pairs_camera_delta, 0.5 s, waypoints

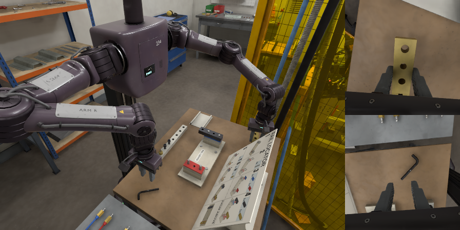R -93 226 712, 1 79 62, -85 -32 42, 32. L 433 131 989, 1 79 61, -95 -19 25, 34. Base. Camera 772, 0 -79 -61

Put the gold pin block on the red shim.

R: position x=+0 y=+1 z=-1 rotation rx=+0.1 ry=+0.0 rz=+0.0 | L: position x=-112 y=-50 z=-19 rotation rx=-0.4 ry=-28.4 rz=-21.8 grip=-34 | base forward=+0 left=+0 turn_left=+0.0
